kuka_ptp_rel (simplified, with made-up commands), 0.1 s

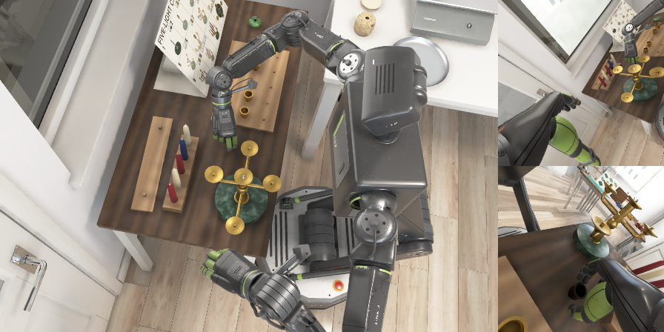R joints 44 55 -61 100 99 -68 -70, 387 -199 35, 1 0 -100, -19 98 0, 48, tips 15 15 125, 24 79 125, 7 78 125, -10 40 66, -21 39 60. L joints 71 79 -27 115 108 -94 0, 361 324 399, 0 0 -100, -76 64 0, 96, tips 15 12 123, 21 -106 124, 4 -106 125, -13 -107 122, -28 -104 102. Torso joints 405. Base. Camera 382 533 1448, -4 -41 -91, -100 -1 5

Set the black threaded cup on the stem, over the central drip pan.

R: GRIP(28.9)
R: SET_thumb({thumb_x 0.0, thumb_y 6.0, thumb_z 0.0})
R: SET_index({index_x 0.0, index_y -6.0, index_z 0.0})
R: SET_middle({middle_x 0.0, middle_y -6.0, middle_z 0.0})
